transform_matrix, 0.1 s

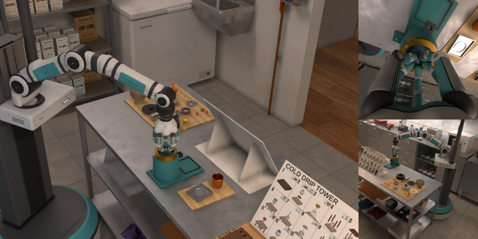R 762 64 949, 0 0 -100, 50 -87 0, 21, tips 0 -18 147, 18 -5 146, 10 15 146, -11 15 146, -18 -6 146. Base. Camera 1539 -1377 2146, -37 75 -54, 89 45 1
matrix: 0.866 0.500 -0.005 0.762 0.500 -0.866 0.001 0.064 -0.004 -0.003 -1.000 0.949; gripper: 0.021; thumb: 0.000 -0.018 0.147; index: 0.018 -0.005 0.146; middle: 0.010 0.015 0.146; ring: -0.011 0.015 0.146; little: -0.018 -0.006 0.146
base: 0.000 0.000 0.000

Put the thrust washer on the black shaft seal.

matrix: 0.875 0.484 -0.006 0.762 0.484 -0.875 -0.001 0.054 -0.005 -0.002 -1.000 0.973; gripper: 0.029; thumb: 0.000 -0.023 0.147; index: 0.023 -0.007 0.146; middle: 0.014 0.020 0.146; ring: -0.014 0.019 0.146; little: -0.023 -0.007 0.146
